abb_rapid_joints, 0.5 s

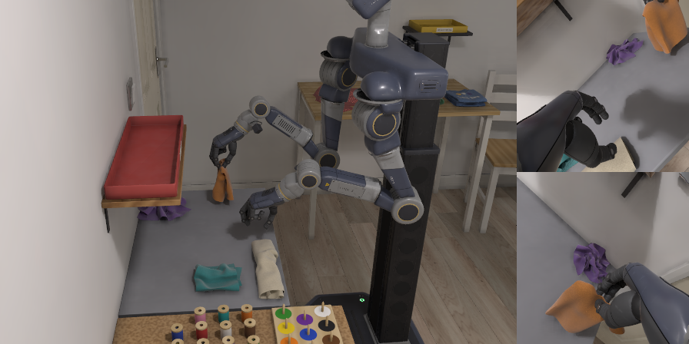R joints -27 12 26 115 0 -84 -8, 477 -161 139, 9 1 -100, 99 14 9, 0, tips 17 45 121, 24 59 125, 5 57 124, -10 43 56, -22 42 51. L joints 8 -20 -15 124 4 -59 -12, 386 123 78, 17 -4 -98, -95 26 -18, 40, tips 15 -20 124, 24 -74 125, 6 -74 125, -10 -40 66, -22 -39 60. Torso joints 580. Base. Camera 524 1514 942, -9 -89 -44, -100 10 0
T_ROB_R: MoveAbsJ [-27.0,12.0,25.9,115.3,0.2,-84.2,-8.3], vmax, fine, tool0;
T_ROB_R: g_MoveTo 0.0;
T_ROB_R: Set_thumb [17.1,45.3,120.8];
T_ROB_R: Set_index [23.8,58.9,124.6];
T_ROB_R: Set_middle [5.4,56.8,124.5];
T_ROB_R: Set_ring [-10.0,43.3,56.0];
T_ROB_R: Set_little [-21.9,41.9,50.9];
T_ROB_L: MoveAbsJ [8.0,-19.6,-15.1,124.3,3.8,-58.9,-12.1], vmax, fine, tool0;
T_ROB_L: g_MoveTo 39.6;
T_ROB_L: Set_thumb [14.9,-19.8,124.5];
T_ROB_L: Set_index [23.5,-74.5,125.1];
T_ROB_L: Set_middle [6.3,-74.2,125.0];
T_ROB_L: Set_ring [-9.6,-39.8,66.2];
T_ROB_L: Set_little [-21.6,-39.4,60.0];
Set_torso [580.1];
Set_base [0.0,0.0,0.0];

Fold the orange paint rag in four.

T_ROB_R: MoveAbsJ [-29.6,0.5,25.0,118.7,-1.1,-74.3,0.7], vmax, fine, tool0;
T_ROB_R: Set_thumb [17.7,59.4,114.4];
T_ROB_R: Set_index [21.2,48.5,120.5];
T_ROB_R: Set_middle [5.2,47.4,120.0];
T_ROB_R: Set_ring [-10.1,43.5,56.0];
T_ROB_R: Set_little [-21.5,41.7,51.1];
T_ROB_L: g_MoveTo 39.9;
T_ROB_L: Set_thumb [15.5,-19.5,124.0];
T_ROB_L: Set_index [23.5,-74.6,125.1];
T_ROB_L: Set_middle [6.3,-74.4,125.0];
T_ROB_L: Set_ring [-9.7,-39.7,65.6];
T_ROB_L: Set_little [-21.4,-39.4,60.1];
